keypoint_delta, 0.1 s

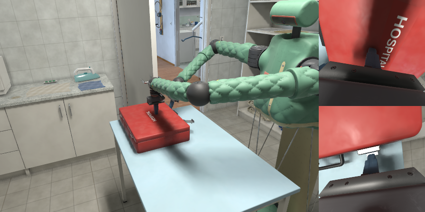R 52 749 1617, -31 94 -12, -36 0 93, 0. L -51 690 1434, 0 100 0, -93 0 -36, 0. Base. Camera 808, -2 41 91, 100 4 0

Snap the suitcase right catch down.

R497502500 L500514500496499499504499502 B500500500
